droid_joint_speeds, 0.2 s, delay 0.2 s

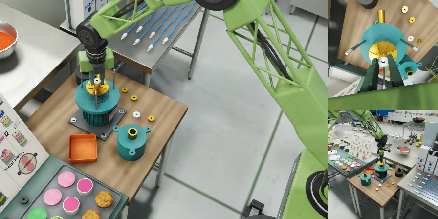R joints 0 46 94 0 41 -132, 920 2 208, 0 0 -100, -74 -68 0, 23. Torso joints 681. Base. Camera 417 723 1190, 19 -59 -78, -88 -45 12

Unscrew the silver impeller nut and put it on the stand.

[0.00, 0.00, 0.00, 0.00, 0.00, -0.48, 1.00, 0.000, 0.000, 0.000, 0.00]
